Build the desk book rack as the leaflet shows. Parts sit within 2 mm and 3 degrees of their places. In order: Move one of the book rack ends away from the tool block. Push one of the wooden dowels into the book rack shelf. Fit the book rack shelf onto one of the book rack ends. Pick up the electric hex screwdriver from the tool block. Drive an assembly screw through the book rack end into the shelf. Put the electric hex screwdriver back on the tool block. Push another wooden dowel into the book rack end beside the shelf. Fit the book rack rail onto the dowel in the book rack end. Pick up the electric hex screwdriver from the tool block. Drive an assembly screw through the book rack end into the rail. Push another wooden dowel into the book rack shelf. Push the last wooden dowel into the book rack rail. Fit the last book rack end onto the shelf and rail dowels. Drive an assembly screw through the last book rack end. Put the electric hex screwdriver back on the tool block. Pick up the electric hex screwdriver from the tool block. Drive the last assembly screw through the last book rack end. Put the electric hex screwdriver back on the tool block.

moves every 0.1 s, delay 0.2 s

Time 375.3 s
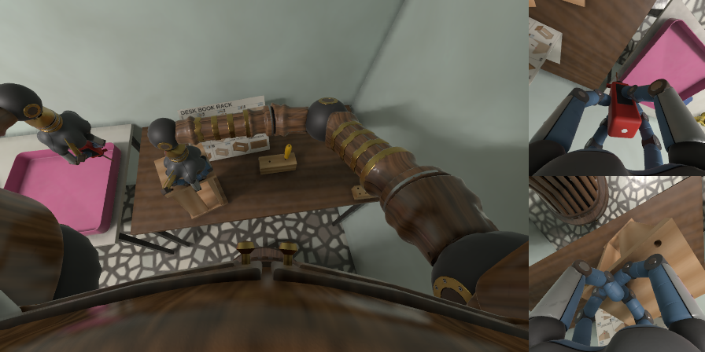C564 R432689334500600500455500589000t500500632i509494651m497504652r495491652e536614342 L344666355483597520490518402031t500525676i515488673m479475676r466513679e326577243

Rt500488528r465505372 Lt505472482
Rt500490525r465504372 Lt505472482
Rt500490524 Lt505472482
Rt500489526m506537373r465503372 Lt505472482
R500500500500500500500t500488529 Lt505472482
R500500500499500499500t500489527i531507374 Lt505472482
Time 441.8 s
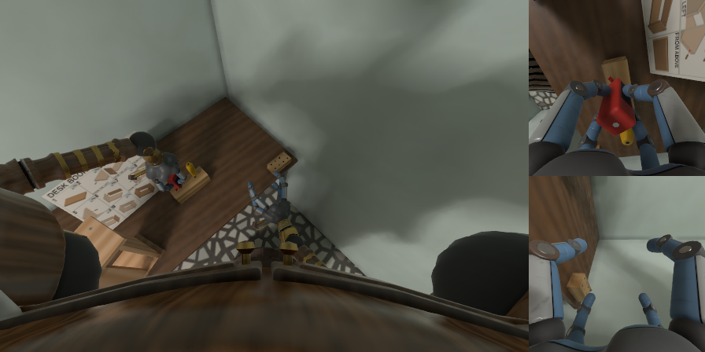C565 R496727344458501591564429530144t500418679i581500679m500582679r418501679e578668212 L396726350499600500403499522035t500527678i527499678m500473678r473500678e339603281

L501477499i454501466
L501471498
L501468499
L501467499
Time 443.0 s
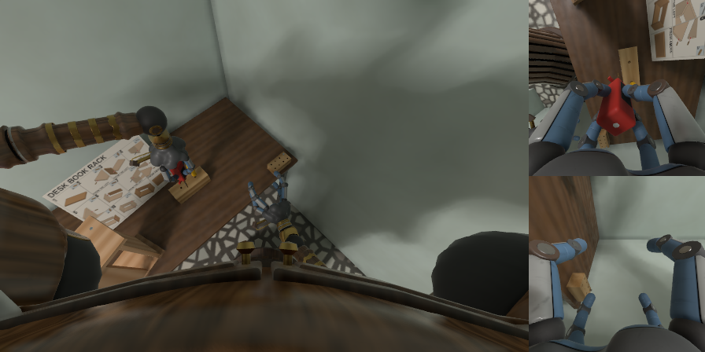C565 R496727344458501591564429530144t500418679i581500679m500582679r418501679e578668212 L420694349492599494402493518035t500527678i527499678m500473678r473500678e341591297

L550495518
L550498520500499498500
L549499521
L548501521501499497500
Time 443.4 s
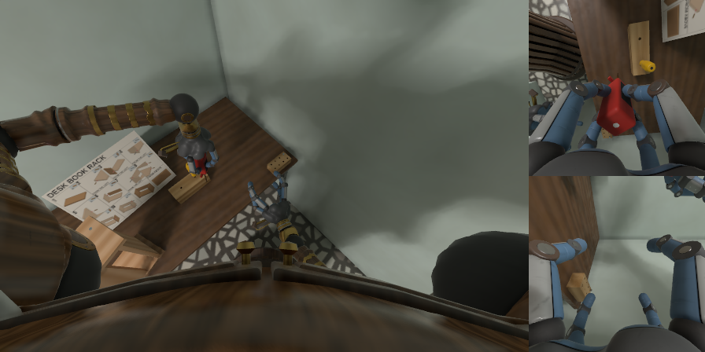C565 R496727344458501591564429530144t500418679i581500679m500582679r418501679e578668212 L440693356493599492401495516035t500527678i527499678m500473678r473500678e355598315

L548502523501499497500e536510529
L548502524501499497500e537508528
L547503525502499497500e538508526
L546504524502499497500e539509523
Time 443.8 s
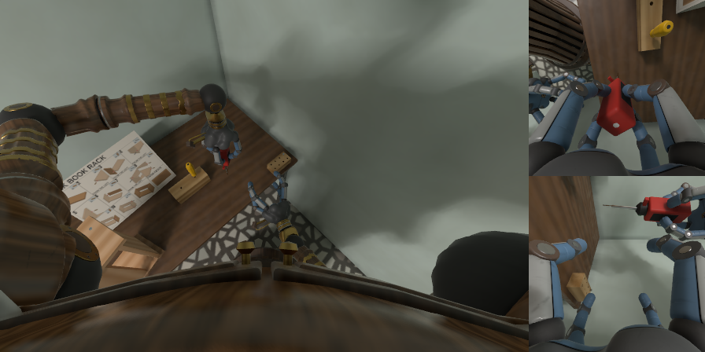C565 R496727344458501591564429530144t500418679i581500679m500582679r418501679e578668212 L461695367497600492401498515034t500527678i527499678m500473678r473500678e371603328

L546504525502499497500e539508521
L546505525502499498500e541507520
L546506525502499498500e543506519
L546506526503499498500e544505517
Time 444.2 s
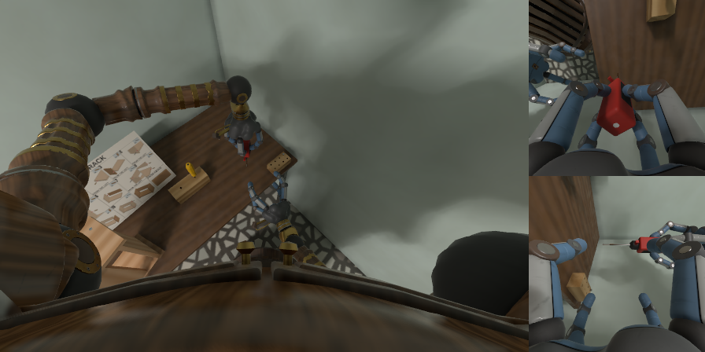C565 R496727344458501591564429530144t500418679i581500679m500582679r418501679e578668212 L481698378500600493401501513034t500527678i527499678m500473678r473500678e390606338

L545506526503499498500e544503515
L545507525503499499500e548502514
L545507524503498500500e551501512
L546508523504498500500e555500511
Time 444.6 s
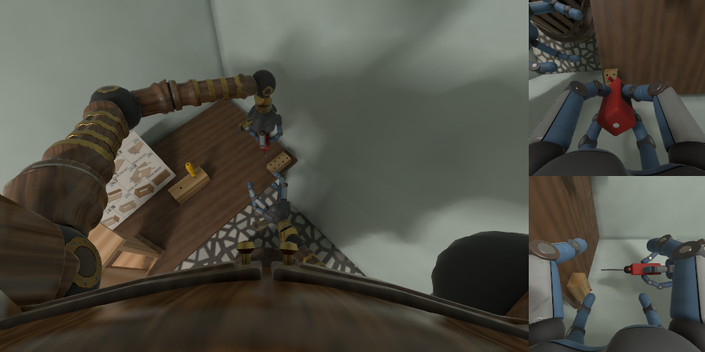C565 R496727343458501591564430530144t500418679i581500679m500582679r418501679e577668211 L501701390502600495401502512034t500527678i527499678m500473678r473500678e411608345

L541509521504498501500t500467479i454502466r547499464
L532510516503498502500
L521511510
L509513505
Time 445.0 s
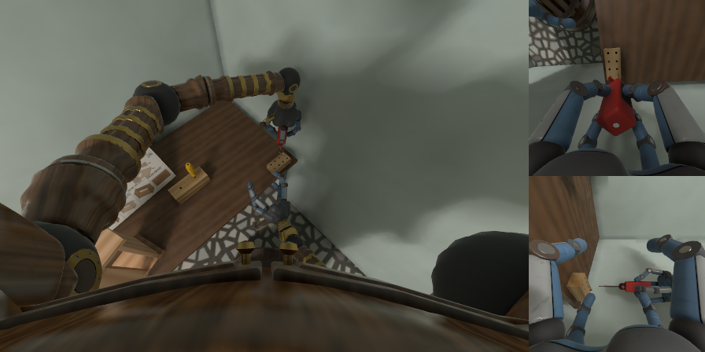C565 R495727343458500591564430530144t500418679i581500679m500582679r418501679e577668211 L519706399500600498400500508034t500527678i527500678m500473678r473500678e433608348

L500510502502500500500
hold
hold
L499498499501500499500
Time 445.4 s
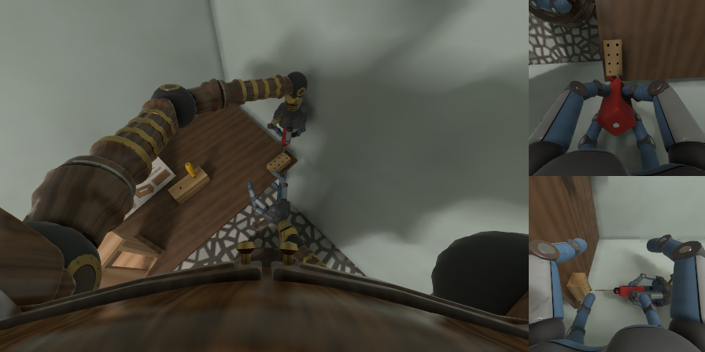C565 R496727343458500591564430530144t500418679i581500679m500582679r418501679e577668211 L522711401499600499400499508034t500527678i527500678m500473678r473500678e438610348

hold
hold
hold
hold
hold
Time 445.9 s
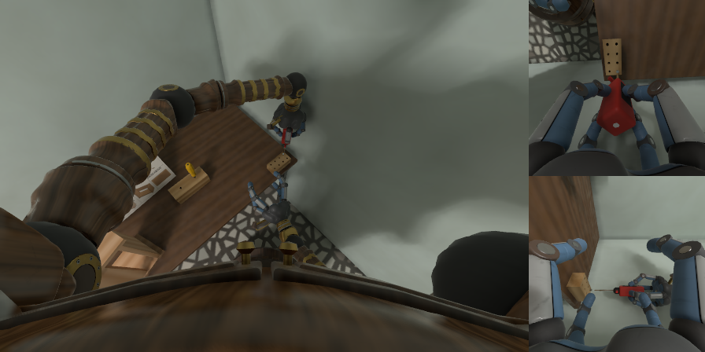C565 R496727343458500591564430530144t500418679i581500679m500582679r418501679e577668211 L522711401500600500400500508034t500527678i527500678m500473678r473500678e437610347

L497498499
hold
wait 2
L498502498499500500500
L497506499499500499500
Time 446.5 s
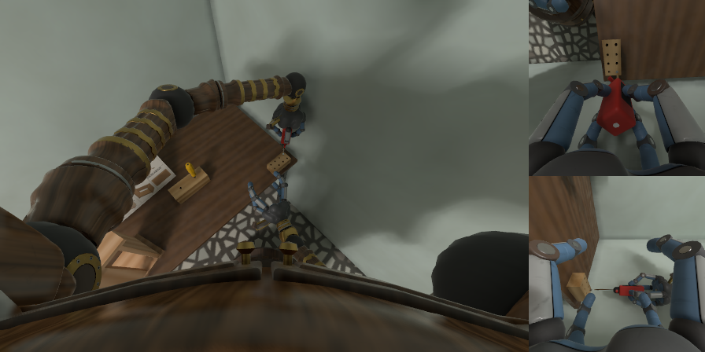C565 R496727343458500591564430530144t500418679i581500679m500582679r418501679e577668211 L521711401500600500400500508034t500527678i527500678m500473678r473500678e437610347

L497506499
L498503499
L499502499500500500500
L499503499
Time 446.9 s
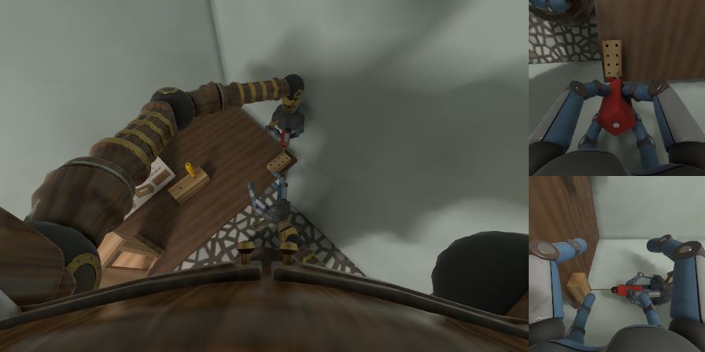C565 R496727343458500591564430530144t500418679i581500679m500582679r418501679e577668211 L521714401501600499400501508034t500527678i527500678m500473678r473500678e437612347

hold
hold
hold
hold
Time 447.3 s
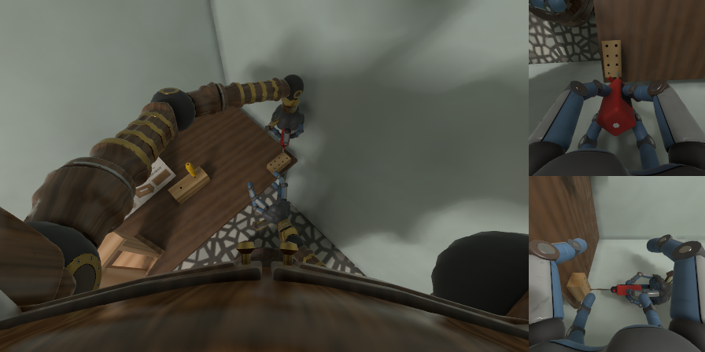C565 R496727344458500591564430530144t500418679i581500679m500582679r418501679e577668212 L521714402501600499400501508034t500527678i527500678m500473678r473500678e437612347

hold
hold
hold
hold
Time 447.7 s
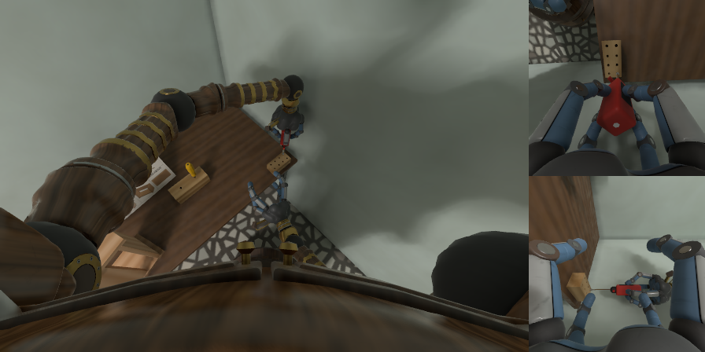C565 R496727344458500591564430530144t500418679i581500679m500582679r418501679e577668212 L521714401501600499400501508034t500527678i527500678m500473678r473500678e437612347

hold
hold
hold
hold
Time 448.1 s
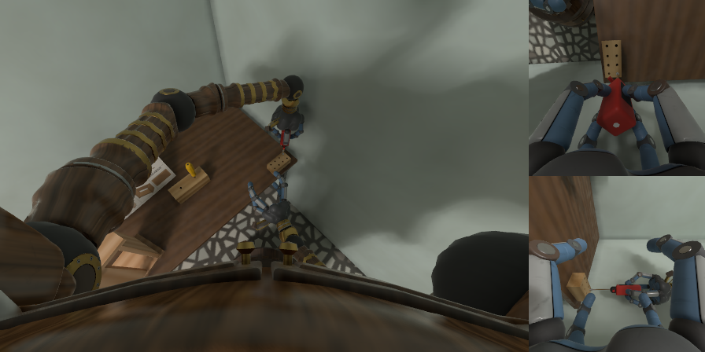C565 R496727344458500591564430530144t500418679i581500679m500582679r418501679e577668212 L521715401501600499400501508034t500527678i527500678m500473678r473500678e437612347

hold
hold
Li454503465m501547465r548499463
hold
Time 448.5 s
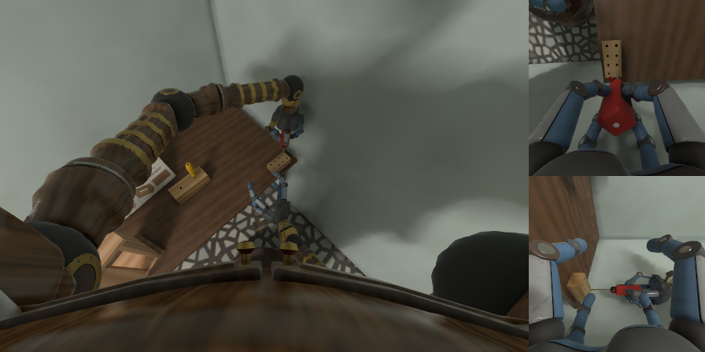C565 R496727344458500591564430530144t500418679i581500679m500582679r418501679e577668212 L521715401501600499400501508034t500527678i527500678m500473678r473500678e437612347

hold
hold
hold
hold
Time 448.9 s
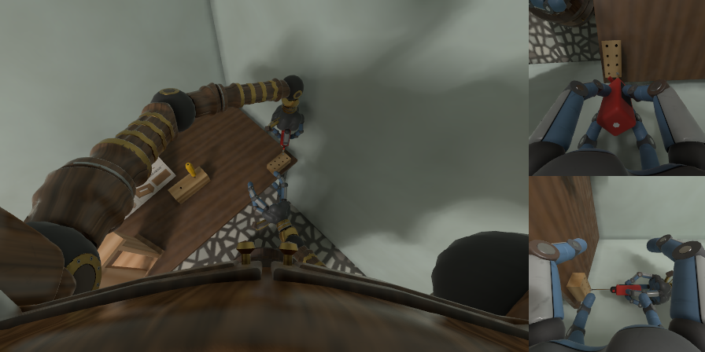C565 R496727344458500591564430530144t500418679i581500679m500582679r418501679e577668212 L521715401501600499400501508034t500527678i527500678m500473678r473500678e437612347

hold
hold
hold
hold
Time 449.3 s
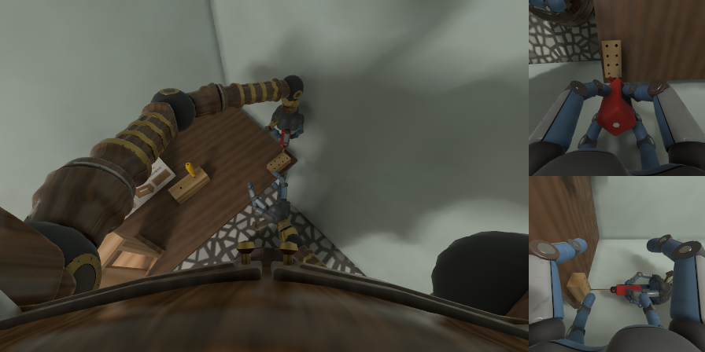C565 R496727344458500591564430530144t500418679i581500679m500582679r418501679e577668212 L521715401501600499400501508034t500527678i527500678m500473678r473500678e437612347

hold
hold
hold
hold
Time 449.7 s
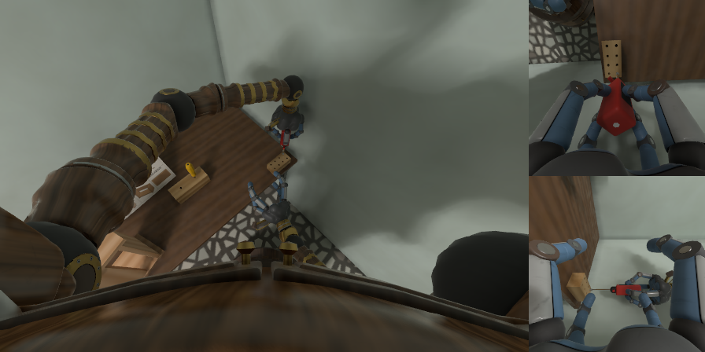C565 R496727344458500591564430530144t500418679i581500679m500582679r418501679e577668212 L521715401501600499400501508034t500527678i527500678m500473678r473500678e437612347

hold
hold
hold
hold
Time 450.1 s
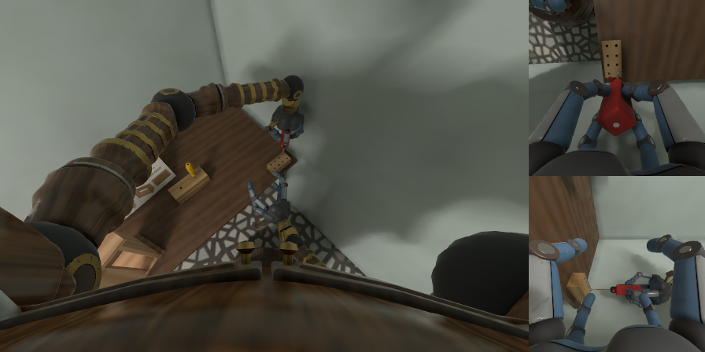C565 R496727344458500591564430530144t500418679i581500679m500582679r418501679e577668212 L521715401501600499400501508034t500527678i527500678m500473678r473500678e437612347

hold
hold
hold
hold
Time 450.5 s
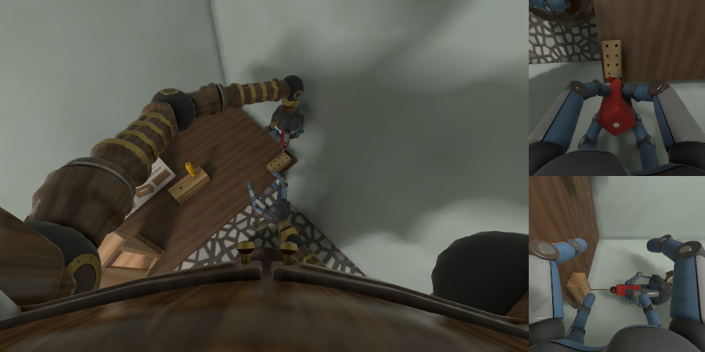C565 R496727344458500591564430530144t500418679i581500679m500582679r418501679e577668212 L521715401501600499400501508034t500527678i527500678m500473678r473500678e437612347

hold
hold
hold
hold
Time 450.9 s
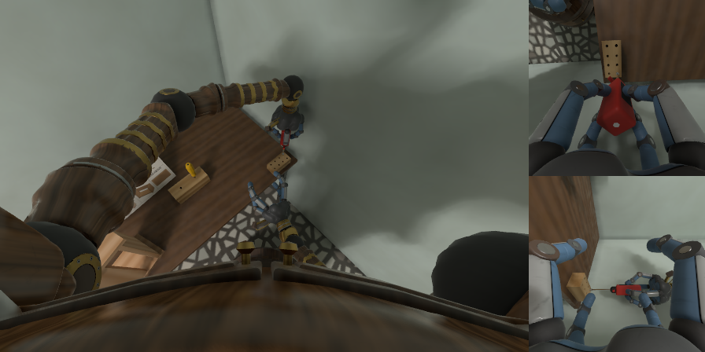C565 R496727344458500591564430530144t500418679i581500679m500582679r418501679e577668212 L521715401501600499400501508034t500527678i527500678m500473678r473500678e437612347

hold
hold
hold
hold
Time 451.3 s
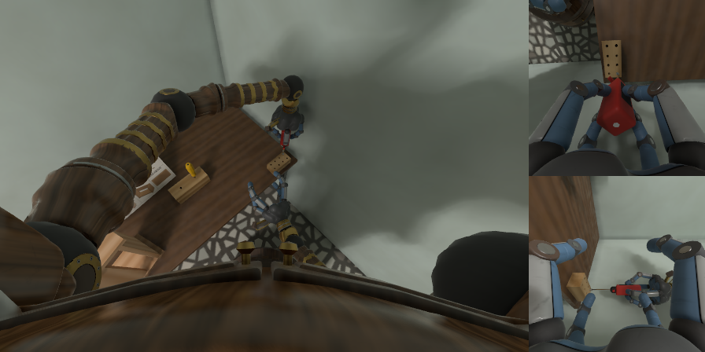C565 R496727344458500591564430530144t500418679i581500679m500582679r418501679e577668212 L521715401501600499400501508034t500527678i527500678m500473678r473500678e437612347

hold
hold
hold
hold
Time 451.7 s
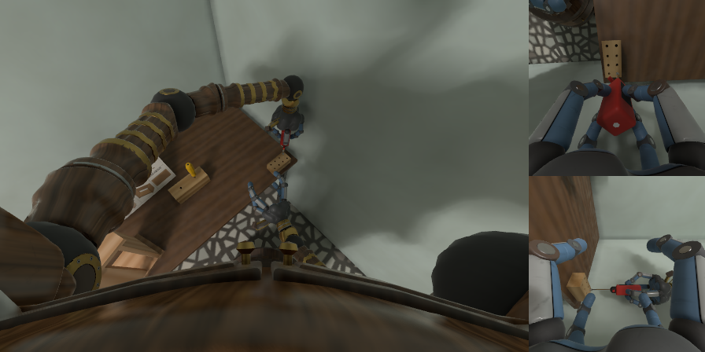C565 R496727344458500591564430530144t500418679i581500679m500582679r418501679e577668212 L521715401501600499400501508034t500527678i527500678m500473678r473500678e437612347

hold
hold
hold
L500496499
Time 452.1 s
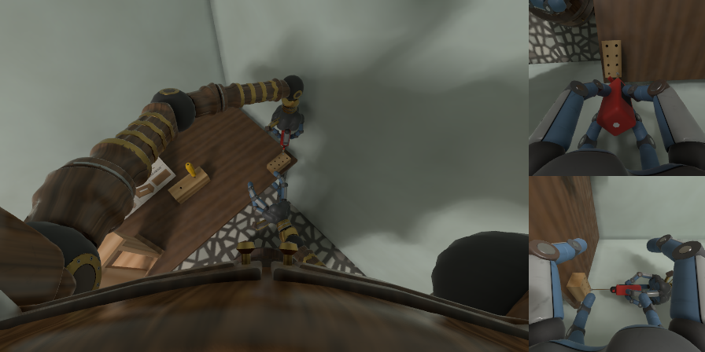C565 R496727344458500591564430530144t500418679i581500679m500582679r418501679e577668212 L521715401501600499400501508034t500527678i527500678m500473678r473500678e437612347

L500492499e501494503
L499486499
L499482499
L499476499
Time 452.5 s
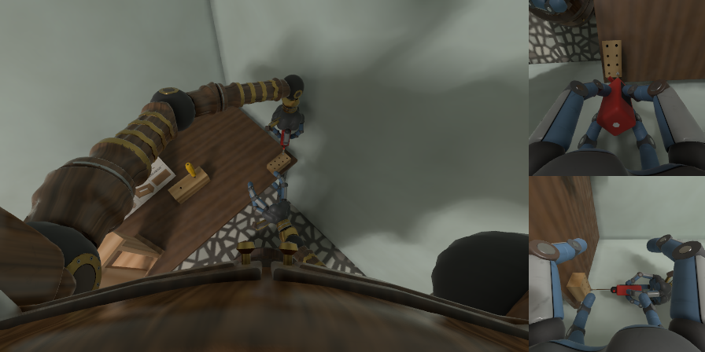C565 R496727343458500591564430530144t500418679i581500679m500582679r418501679e577668211 L521713401501600499400501508034t500527678i527500678m500473678r473500678e436610347

L499470498
L496465496e489485506
L492464492e483484506
L486461486e476484505
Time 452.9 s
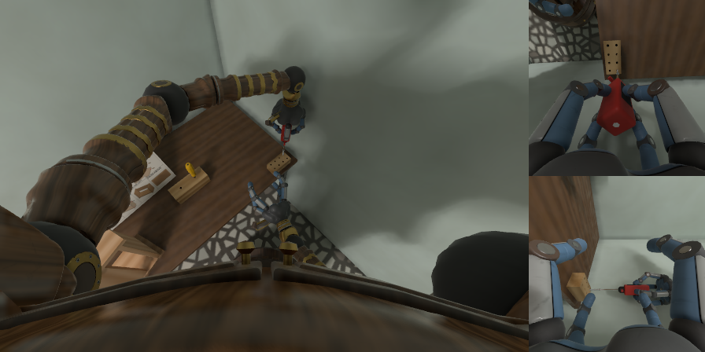C565 R496727343458500591564430530144t500418679i581500679m500582679r418501679e577667211 L521702401501600499400501508034t500527678i527500678m500473678r473500678e432605349

L481458481e470485503
L479456479i454501464m500547465r548500463e469484502
L478457478e470484501
L479457478e472483500
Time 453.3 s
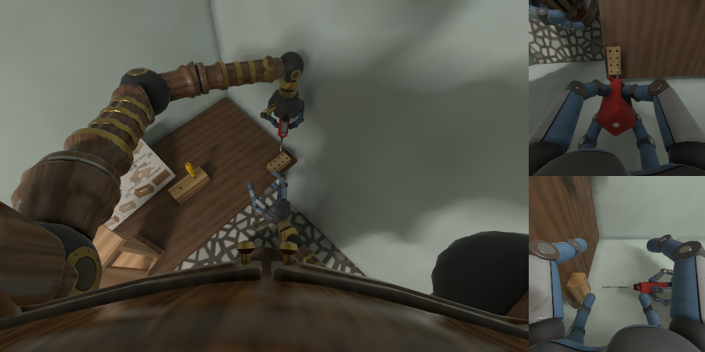C565 R496727343458500591564430530144t500418679i581500679m500582679r418501679e577668211 L514685394501600500400501508034t500527678i527500678m500473678r473500678e418598351

L479457478e474483499
L479457479e475483498
L479457479e475483497
L479457479e477482497
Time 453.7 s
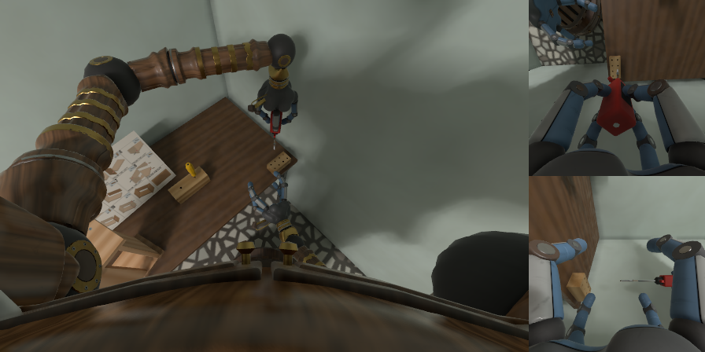C565 R496727343458500591564430530144t500418679i581500679m500582679r418501679e578668211 L505666385501600500400501508034t500527678i527500678m500473678r473500678e405591350

L480457478e479481497
L480457478e479481496
L480457478e481480496
L480457478e480479495
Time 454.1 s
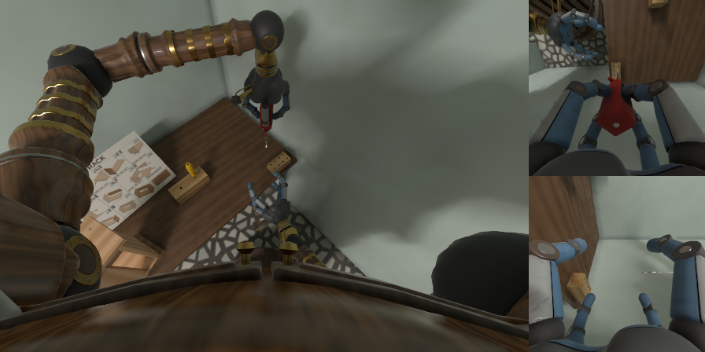C565 R496727343458500591564430530144t500418679i581500679m500582679r418501679e578668212 L496647376501600500400501508034t500527678i527500678m500473678r473500678e394583348

L480457479e482476495
L481459480e480464494
L483464482e483464494
L488472486e488476495
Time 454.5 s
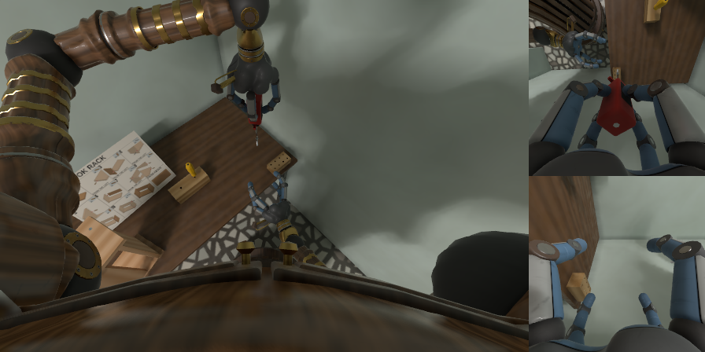C565 R496727344458500591564429530144t500418679i581500679m500582679r418501679e578667212 L487629367501600500400501508034t500527678i527500678m500473678r473500678e384570345

L493481490e494488497
L497489495
hold
hold
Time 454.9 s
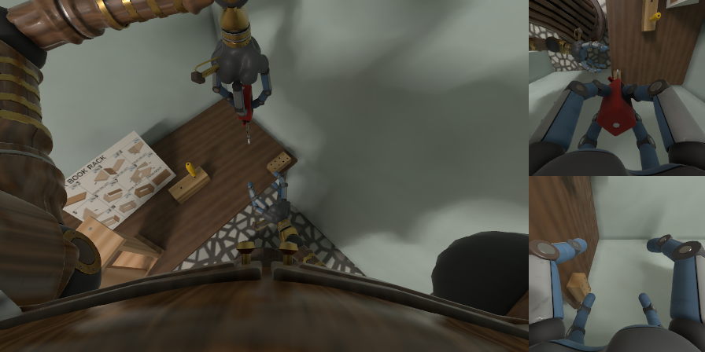C565 R496727344458500591564429530144t500418679i581500679m500582679r418501679e578668212 L482619362501600500400501508034t500527678i527500678m500473678r473500678e380563344

hold
hold
hold
hold
